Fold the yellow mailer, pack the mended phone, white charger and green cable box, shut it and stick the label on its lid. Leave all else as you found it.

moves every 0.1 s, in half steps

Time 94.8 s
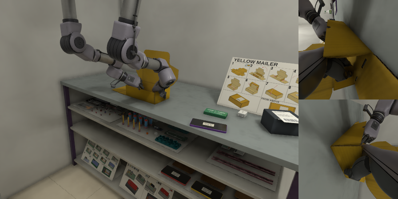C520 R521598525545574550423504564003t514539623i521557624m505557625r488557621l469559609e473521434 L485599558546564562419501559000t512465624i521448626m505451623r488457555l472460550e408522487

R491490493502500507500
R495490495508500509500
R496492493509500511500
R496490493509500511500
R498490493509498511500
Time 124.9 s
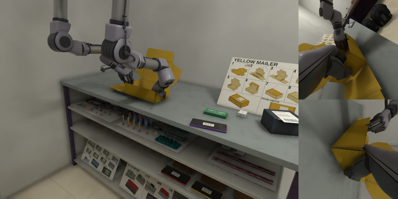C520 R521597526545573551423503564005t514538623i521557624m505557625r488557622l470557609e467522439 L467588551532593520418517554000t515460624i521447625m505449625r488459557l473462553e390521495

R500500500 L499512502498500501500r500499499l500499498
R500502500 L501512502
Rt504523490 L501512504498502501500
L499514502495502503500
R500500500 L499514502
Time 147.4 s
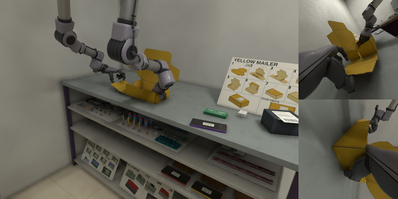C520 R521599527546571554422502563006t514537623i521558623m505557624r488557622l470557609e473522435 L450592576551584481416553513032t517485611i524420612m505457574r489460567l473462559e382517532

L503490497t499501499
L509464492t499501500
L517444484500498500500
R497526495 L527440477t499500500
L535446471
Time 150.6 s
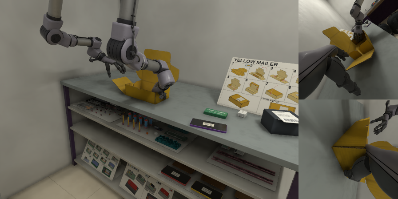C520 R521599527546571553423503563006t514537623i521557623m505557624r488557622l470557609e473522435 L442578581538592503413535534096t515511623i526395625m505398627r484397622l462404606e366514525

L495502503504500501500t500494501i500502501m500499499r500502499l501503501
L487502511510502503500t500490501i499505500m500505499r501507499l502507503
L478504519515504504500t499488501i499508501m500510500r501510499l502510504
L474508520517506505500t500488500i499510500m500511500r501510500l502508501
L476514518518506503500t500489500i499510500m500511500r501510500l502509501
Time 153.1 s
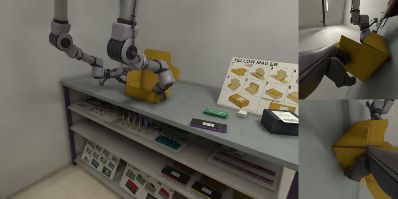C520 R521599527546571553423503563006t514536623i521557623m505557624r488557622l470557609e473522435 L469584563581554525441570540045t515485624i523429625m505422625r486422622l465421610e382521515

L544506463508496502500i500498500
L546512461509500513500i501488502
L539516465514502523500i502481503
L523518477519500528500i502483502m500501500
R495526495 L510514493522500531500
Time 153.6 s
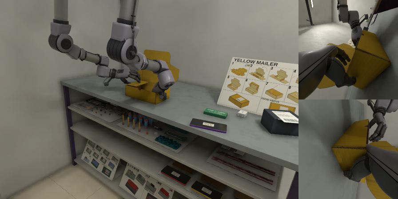C520 R522599527547571553423504564007t513535624i521556623m505557624r488557622l470557609e473522435 L477586558573561531432558546050t515485624i524418625m505422625r486422622l465421610e386522504

L510514493522500531500i500497500
L506516493520500531500i500501500
L504520493520498531500i500503500
L504524493520498531500i500504500
L506526493520500531500i500505500
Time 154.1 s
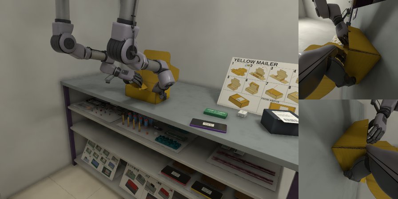C520 R522599527547571553423503564007t513535624i521556623m505557624r488557622l470557609e473522435 L479592557552572545420524555050t515485624i524417625m505423625r486422622l465421610e395522492

L504530495522500531500i500505500
L504526495520500526500i500505500
L499514496
L499506498503498505500i500504500
hold
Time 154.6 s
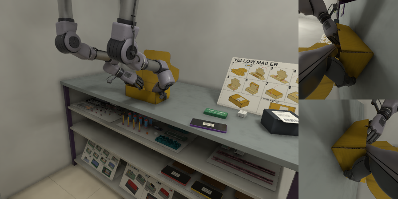C520 R522599527547571553423503564007t513535624i521556623m505557624r488557622l470557609e473522435 L479596556541574553417506556048t515485624i523422625m505423625r486422622l465421610e403522486

hold
hold
hold
L494502500501500502500t500497500i500501500m500503500r500503500l500501500
L491502504503500505500t500495500m500505500r500505500l501503500
L490502505503500505500i500501500m500505500
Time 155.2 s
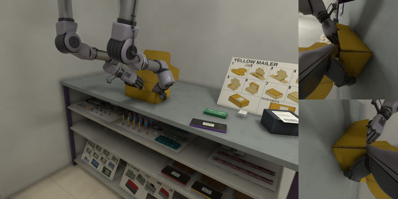C520 R522599527547571553423503564007t513535624i521556623m505557624r488557622l470557609e473522435 L478596557540574554417504556044t515483624i523422626m505425625r487424622l466422610e403521486

L490504505505500505500t500496500i500501500m500505500r500505500l501503500
L488504505505500505500t500496500i500501500m500502500r500505500l501503500
L489502503503500505500t500496500m500500499r500505500l501503500
L488502505503500505500t500496500m500500499r500505500l501503500
L489502503503500505500t500496500i500501500m500501500r500505500l501504500
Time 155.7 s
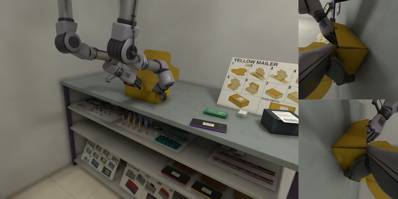C520 R522599527547571553423503563007t513535624i521556623m505557624r488557622l470557609e473522435 L476597558537574556417499556039t515477624i523421626m505425625r487431622l467427610e403521486

L491500504500500500500t500496500i500501500m500501500r500501500
L493496502496500493500t500496500m500501500r500500499l501504500
L493494502493500490500t500496500r500500499l501505500
L493494502493500490500t500496500l501506500
L495494503493500490500t500496500r500501500l501506500
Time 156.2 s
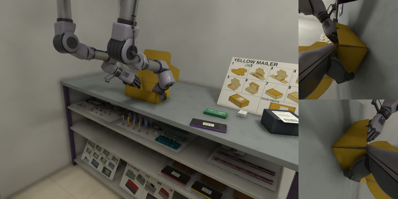C520 R522599527546571553423503563007t513535624i521556623m505557624r488557622l470557609e473522435 L475596559541574553417505556033t515471624i523421626m505424626r487429622l468434610e399522488

L495496503494500492500r500501500l501506500
L496500499500500500500t500497500l500502499
L498504499506500508500t500497500l500501499
L499504498507500510500t500497500
L499504498507498512500t500497500i500501500
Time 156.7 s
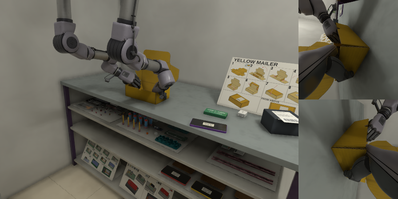C520 R522599527547571553423503564006t513535624i521556623m505557624r488557622l470557609e473522435 L475595559540574554418503557029t515466624i523421626m505425626r487429622l469437609e400522487

L499504498505498510500t500497500m500501500l500499500
L499504498t499497500
Lt499497500
Lt500497500
Lt500496500
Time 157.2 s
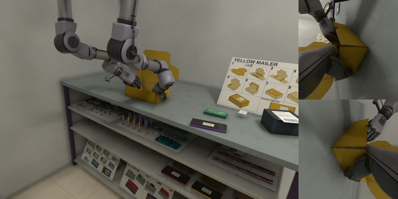C520 R522599527547571553423503564006t513535624i521556623m505557624r488557622l470557609e473522435 L475596559536574556417498556024t515462624i523421626m505425626r487430622l468437609e402521486

hold
L499504498t500499500r500499500l499496500
L499512498t502488495i499508499m500505499r500500499l498492500
L499522498t503477489i499514498m500508498r500501499
L497522497502500499500r500503499
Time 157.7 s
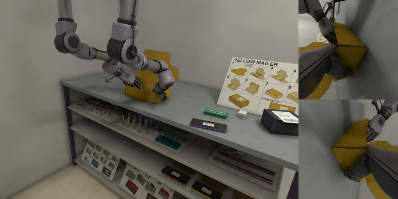C520 R522599527547571553423503563006t513535624i521556623m505557624r488557622l470557609e473522435 L475597559537574556417499556020t514459624i523422625m505426625r487429621l467430609e402521486

L497522497505500497500t503482492i499510498m500506498r500501500
L497524497505502497500t503485494i499509499m500505499
L495526496506502500500t503486495i499507500
L495526496506500500500t504488496m500504500
L497524495506500500500i499507499m500504500
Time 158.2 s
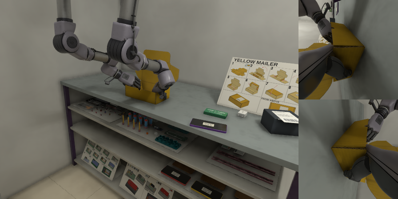C520 R522599527547571553423503563006t513535624i521556623m505557624r488557622l470557609e473522435 L475598559540569560417500556021t512460623i523422625m505426625r487429621l467429609e400522487

L497524497t504489496
L495526496
Lt503490497i500506500
L495524496
hold
hold
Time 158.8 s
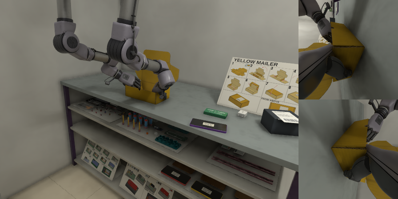C520 R522599527547571553423503564006t513535624i521556623m505557624r488557622l470557609e473522435 L475598559540570559417500556022t513460624i523421625m505425625r487429621l467429609e400522487

L497506495501500502500t505480492i499512499m500507499r500502500l500501500
L497510495501500504500t507467482i498520496m500511497r500504499
L499510496503500505500t508461476i498524494m500513496r500505499l500502500
L497504495500500506500l500501500
L500498494498500508500m500512497
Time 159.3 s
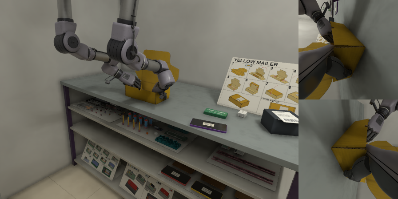C520 R522599527547571553423503563006t513535624i521556623m505557624r488557622l470557609e473522435 L475598559538572559417498556017t513458623i523425625m505428624r487431621l467430609e402522486

L500494492496498507500i498520495r500503500l500499500
L500492492494500500500i499516496m500508498r500501500
L500494492492500491500t508465478i499513497r500499501
L500494494491502487500i499511497r500498501
L498494493489502487500r500499500
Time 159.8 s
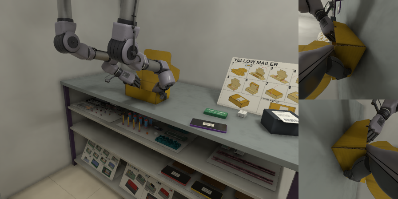C520 R522599527546571554422503563007t513535624i521556623m505557624r488557622l470557609e474522435 L475596559537574556416501554009t513456622i522432624m505432624r487431622l467429609e401522486

L500492494489502487500
L498492493492504485500r500502499l500501500
L498496493499506496500i499509497r500505499
L500500492505506505500r500506498
L502502492508506509500t508465478r500504499l500499500
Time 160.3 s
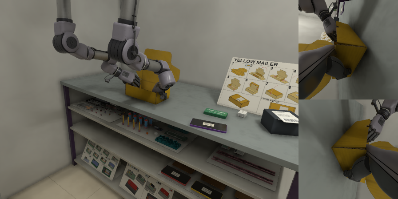C520 R522599527546571554422502562007t514535624i521557623m505557624r488557622l470557609e474522435 L475596559538575554416504554009t513456622i522432624m505432624r487431621l467430609e400522487

L501504490508504509500r500502499
L503502490507502506500t508463478i499513497m500509498r500506499l500502500
hold
Lt507464478
L503500488i500509498m500506498r500506499l500502500
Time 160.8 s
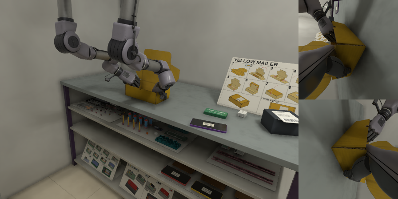C520 R522599527546571554422503563006t514535624i521556623m505557624r488557622l470557609e474522435 L474596560534575557416497555004t513453622i522435624m505434624r487434621l467432609e402521485

Ll500502500
Lt508465477r500504499l500501500
Lr500502499
Lt507466478i500508497l500499500
L503508488t506473485i500504499m500503499r500503499
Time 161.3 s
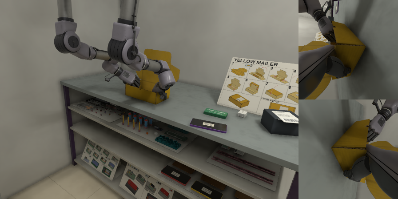C520 R522599527546571554422503563006t514535624i521556623m505557624r488557622l470557609e474522435 L474596560534575557416496555004t513453622i522435624m505434624r487433621l468432609e402521485

L503518488t505479490i501500500m500501500r500504499
L505522489501502496500t504484492i501497500m500500499
L505518489504502493500t503487494i501496500m500499500r500502499
L503522488506502493500t504488495i500499500r500499501
L503524490508502494500t504489495
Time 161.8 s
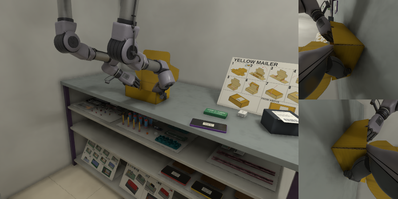C520 R522599527546571553422503563006t513535624i521556623m505557624r488557622l470557609e473522435 L474598560536573558416497555008t513455623i522431624m505433624r488434621l468432609e402521486

L503526488509502492500t504490496i500501500
L501528488510504493500i500499500m500499500r500499500
L501526488510504493500t503491497r500499500
hold
L499502496500500500500
hold
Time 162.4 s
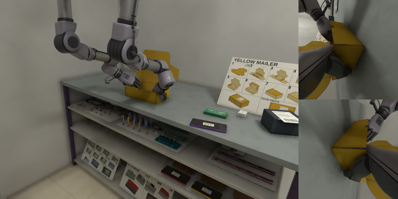C520 R522599527546571553423503563006t513535624i521556623m505557624r488557622l470557609e473522435 L474598559534574557416498554009t514456623i522431624m505432624r487432622l468432609e402521486

Lt503490497m500501500r500502500
hold
Li500501500
L502506492505502495500
L504508485511504491500
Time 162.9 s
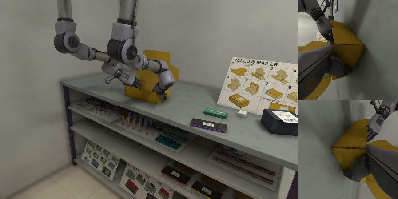C520 R522599527546571553423503563006t513535624i521556623m505557624r488557622l470557609e473522435 L474598560536572559416498554008t515455623i522432624m505433624r487434622l468432609e402521486

L503510482512506489500
L503512482509504492500t501490496i500499500r500499500
hold
L499502496500500500500
Lr500501500
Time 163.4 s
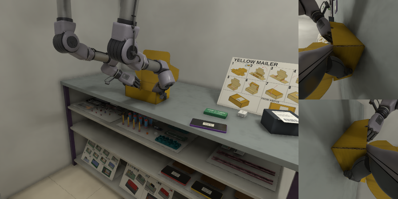C520 R522599527546571553422503563006t513535624i521556623m505557624r488557622l470557609e473522435 L475598559538570561416498555011t515458624i522431624m505433624r487433622l468432609e401521485

hold
Lt501489496i500501500
hold
L500502494
hold
hold
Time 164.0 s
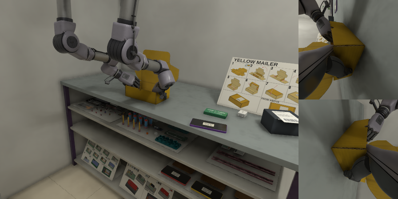C520 R522599527546571553423503563006t513535624i521556623m505557624r488557622l470557609e473522435 L475597560537570561416498554009t516457624i522432624m505433624r488434622l468432609e401521485

L501506490504504495500
L502510486504504493500
L502512486504504495500
hold
hold
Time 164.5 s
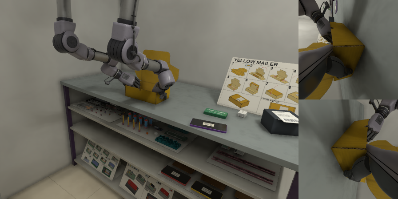C520 R522599527546571553422503563006t513535624i521556623m505557624r488557622l470557609e473522435 L475598559539569561416498555011t515458624i522432624m505433624r488434622l468432609e401521485

hold
L501514488
L501516488
L501520488
L501524488
L501524488
L501526488
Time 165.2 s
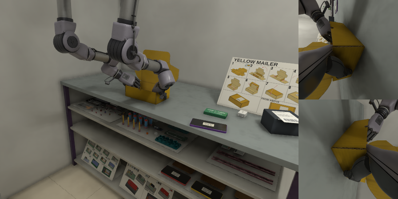C520 R522599527546571553422503563006t513535624i521556623m505557624r488557622l470557609e473522435 L475598559537571560416499554011t513458624i522432624m505433624r488434622l468432609e401521485

hold
hold
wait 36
L503518490t503489496
L503514490508504494500t502499499i500498501m500498501r500497500l499498500
L502510492t502514500i500496501m500495501r499493500l499495500
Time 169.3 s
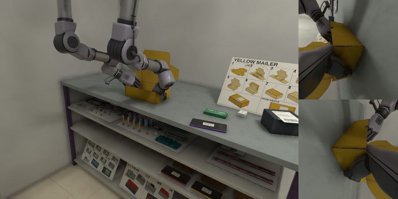C520 R522599527546571553423503563006t513535624i521556623m505557624r488557622l470557609e473522435 L475598559537571559416498554014t513460624i522431625m505432625r487433622l467431609e401521485

L504504493506504493500t502521500i500495501m500493501r499492500l499494500
L502500494505502495500t502521500l499495500
L498490493503502497500t500513500
L484462475493504494500t500505500i500499500
L470434458482506489500
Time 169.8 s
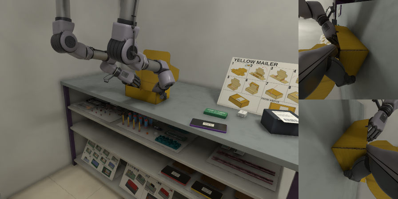C520 R522599527546571553423503563006t513535624i521556623m505557624r488557622l470557609e473522435 L474594556540571557417501556040t515481624i523427625m505426625r487426622l466425609e399521483

R495528495 L457420469471510484500t500499500
L450420500464514481500t500499500
L439442539466520486500
L428466563472528490500
L423478580475532493500
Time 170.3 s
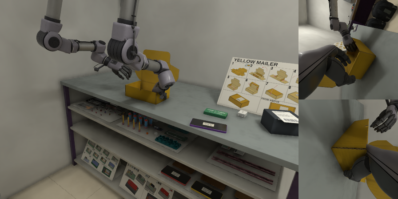C520 R522599527546571553423503563006t513535624i521556623m505557624r488557622l470557609e473522435 L459577560557578526430529566040t515480624i523426625m505426625r487426622l466425609e375520498

L427482589476532495500
L460486597476532495500
L498492603478532496500
R496528493 L531496594483528495500
L549498585487524496500
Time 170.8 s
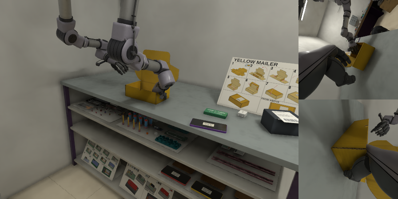C520 R522599527546571553423503563006t513535624i521556623m505557624r488557622l470557609e473522435 L455575584564577495452545575040t515480624i523426625m505426625r487426622l466425609e382515537

L569500563492516500500
L587500544496508501500
L569500522
L533500507499502502500
L502504499
